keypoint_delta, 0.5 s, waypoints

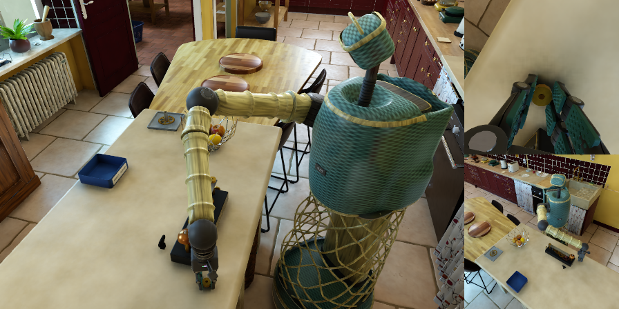R -87 1012 639, 0 100 0, -99 0 -11, 25. Base. Camera 1037, 0 61 79, 100 0 0

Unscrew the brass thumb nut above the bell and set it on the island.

R500501500540500505460499497 B500500500
